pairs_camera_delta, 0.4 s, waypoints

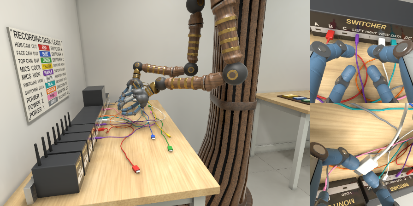R -168 -15 1405, -12 97 -21, -37 -24 -90, 16, tips 0 -18 162, 115 0 177, 0 17 162, -117 -1 176. L -198 36 1119, -84 54 4, -50 -80 33, 38, tips 0 29 179, 29 0 179, 0 -29 178, -29 0 179. Base. Camera 436, -3 -97 -25

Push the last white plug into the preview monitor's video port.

R: position x=+8 y=-16 z=-45 rotation rx=-16.7 ry=-4.6 rz=+3.3 grip=-15 thumb thumb_x=+0 thumb_y=+5 thumb_z=-3 index index_x=+1 index_y=+0 index_z=+0 middle middle_x=+0 middle_y=-10 middle_z=-6 ring ring_x=+1 ring_y=+1 ring_z=+1 | L: position x=+12 y=-23 z=+9 rotation rx=+14.9 ry=-5.3 rz=+7.9 thumb thumb_x=+0 thumb_y=+0 thumb_z=+0 index index_x=+0 index_y=+0 index_z=+0 middle middle_x=+0 middle_y=+0 middle_z=+0 ring ring_x=+0 ring_y=+0 ring_z=+0 | base forward=+0 left=+0 turn_left=+0.0
